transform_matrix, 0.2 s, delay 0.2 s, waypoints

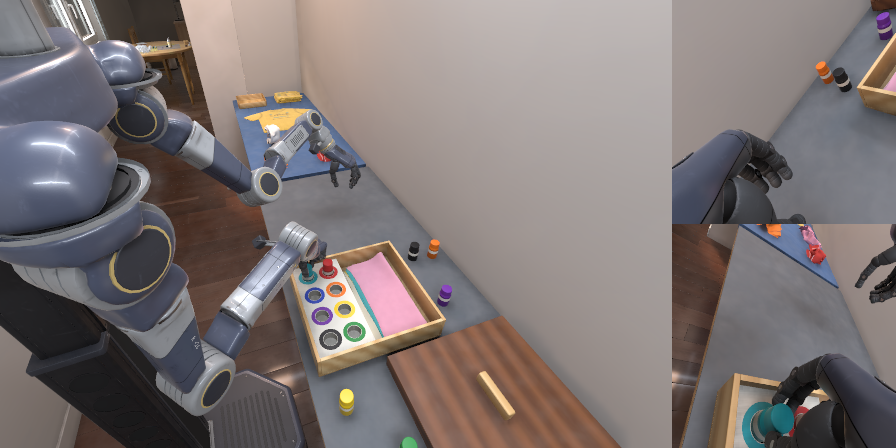R 364 96 95, 0 0 -100, 48 88 0, 22, tips 15 29 124, 24 66 125, 6 65 125, -10 42 56, -22 42 51. L 587 353 178, 0 0 -100, -90 44 0, 36, tips 15 -22 124, 21 -72 125, 4 -72 125, -13 -72 122, -27 -74 109. Base. Camera 212 -505 750, 29 72 -63, 93 -38 -1
right matrix: -0.876 0.482 0.002 0.364 0.482 0.876 -0.003 0.096 -0.003 -0.001 -1.000 0.095; gripper: 0.022; thumb: 0.015 0.029 0.124; index: 0.024 0.066 0.125; middle: 0.006 0.065 0.125; ring: -0.010 0.042 0.056; little: -0.022 0.042 0.051
left matrix: -0.435 -0.900 -0.005 0.587 -0.900 0.435 -0.001 0.353 0.003 0.003 -1.000 0.178; gripper: 0.036; thumb: 0.015 -0.022 0.124; index: 0.021 -0.072 0.125; middle: 0.004 -0.072 0.125; ring: -0.013 -0.072 0.122; little: -0.027 -0.074 0.109
base: 0.000 0.000 0.000

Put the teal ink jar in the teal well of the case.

right matrix: -0.875 0.483 0.001 0.364 0.483 0.875 -0.004 0.095 -0.003 -0.003 -1.000 0.094; gripper: 0.029; thumb: 0.015 0.024 0.125; index: 0.024 0.070 0.125; middle: 0.006 0.069 0.125; ring: -0.010 0.043 0.056; little: -0.021 0.041 0.051
left matrix: -0.423 -0.906 -0.004 0.587 -0.906 0.423 0.000 0.352 0.002 0.003 -1.000 0.178; middle: 0.004 -0.071 0.125
base: 0.000 -0.001 0.000
